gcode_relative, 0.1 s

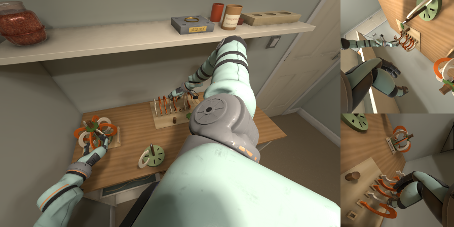R 350 -612 175, 26 -27 -93, 74 67 2, 26, tips 13 20 105, 18 58 105, 4 58 105. L 411 -109 305, 90 -36 -25, 38 92 2, 35, tips 12 -15 104, 18 -63 105, 3 -63 105. Base. Head -57 49. Camera 35 -68 751, 36 -55 -76, -84 -55 0

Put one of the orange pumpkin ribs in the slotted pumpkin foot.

T1 G91 G1 X-0.3 Y-10.7 Z-3.1 A-1.2 B-1.6 C2.1 S25.8
T2 G91 G1 X0.0 Y0.0 Z0.0 A0.0 B0.0 C0.0 S35.6
